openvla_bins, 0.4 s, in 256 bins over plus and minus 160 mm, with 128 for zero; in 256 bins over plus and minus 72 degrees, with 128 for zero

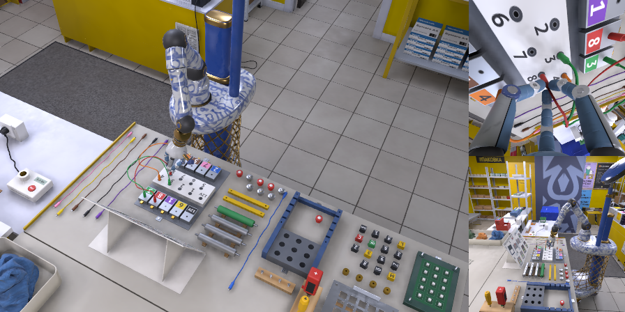R -276 50 1959, -33 71 63, -91 -6 -41, 8, tips 0 -12 146, 10 6 146, -10 6 146. Base. Camera 2382, 4 -69 -72

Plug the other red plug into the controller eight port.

126 133 132 134 143 114 13 128 128 128 128 128 128 128 128 128 128 128 128
